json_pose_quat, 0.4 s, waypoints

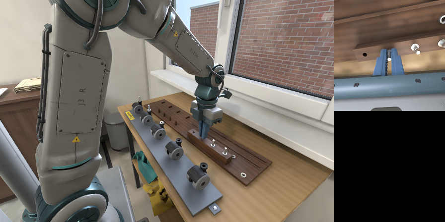R 476 99 59, 0 0 -100, 6 -100 0, 7. Camera 161 -264 407, 37 80 -47, 90 -43 -3
{"arm": {"position": [0.476, 0.099, 0.059], "rotation": [0.002, 1.000, 0.030, -0.002], "gripper": 0.007}}

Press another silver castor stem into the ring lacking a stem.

{"arm": {"position": [0.458, 0.118, 0.111], "gripper": 0.000}}
